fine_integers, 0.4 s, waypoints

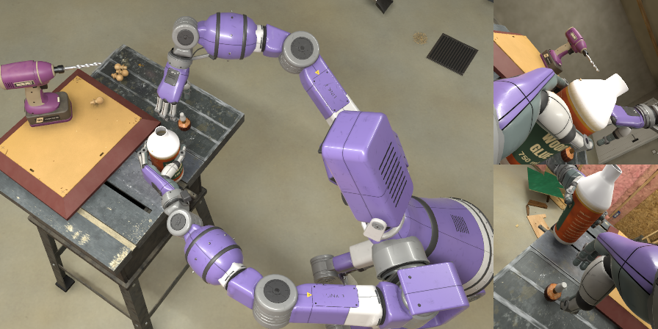R 538 -454 985, -6 -7 -100, 62 78 -10, 61, tips 15 9 124, 21 85 126, 4 85 125, -12 86 122. L 591 -315 1020, -40 -92 0, -92 40 0, 67, tips 15 -3 125, 20 -85 125, 3 -85 125, -13 -86 121. Camera 566 495 2325, -11 -48 -87, -98 19 2
53826,-45400,98477,-10248,-29271,1381,6145,1506,854,12441,2100,8475,12560,406,8523,12533,-1243,8605,12169,59072,-31471,101992,9085,-13747,8990,6729,1492,-286,12527,1987,-8527,12497,323,-8505,12529,-1272,-8639,12148

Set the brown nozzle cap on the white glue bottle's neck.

53631,-45476,96781,-10246,-29292,1330,5751,1506,1504,12441,2098,8183,12560,406,8376,12530,-1243,8205,12169,59035,-31466,102110,9098,-13774,8991,5244,1674,-4416,12160,1990,-5677,12024,400,-6942,12157,-1164,-7776,12070
